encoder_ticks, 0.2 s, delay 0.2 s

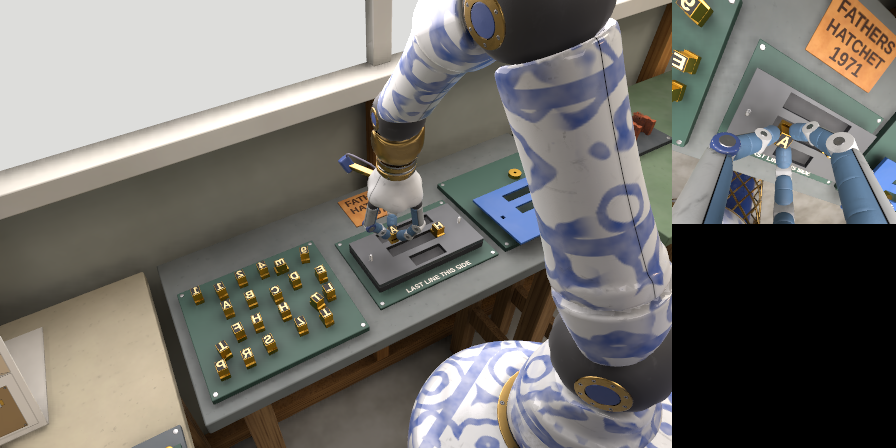R joints -8 20 -34 125 14 33 79, 418 -157 68, 8 -9 -99, -42 -91 5, 15, tips 0 -13 146, 14 7 147, -15 8 147. Torso joints 528. Base. Camera 89 346 665, 49 -53 -69, -78 -63 -6
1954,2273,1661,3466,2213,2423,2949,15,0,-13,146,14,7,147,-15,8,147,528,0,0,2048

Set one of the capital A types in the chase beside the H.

2086,2263,1665,3492,2239,2388,2794,0,0,-6,142,0,2,140,-1,3,140,528,0,0,2048
